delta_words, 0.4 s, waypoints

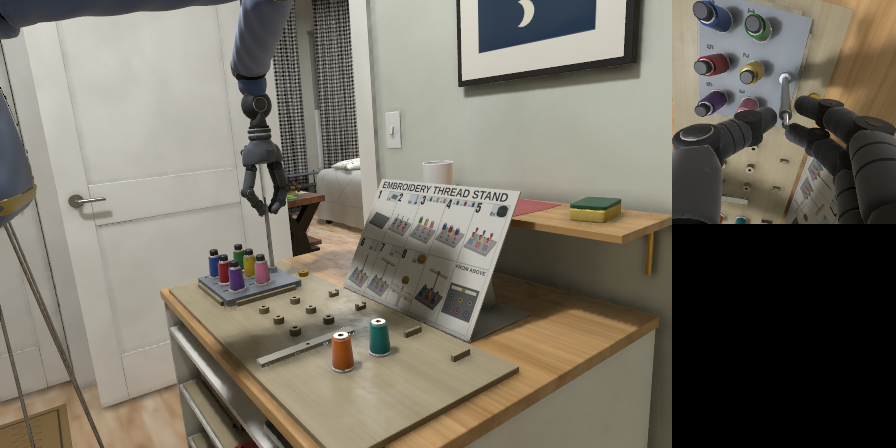R -199 207 1226, 0 100 0, 74 1 67, 12, tips 0 -19 176, 15 20 178, -15 12 176. Camera 422, -2 21 98, 100 8 0

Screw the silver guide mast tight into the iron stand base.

R right 3 away 5 ccw 41 open 4t500498500i500499500m500507502
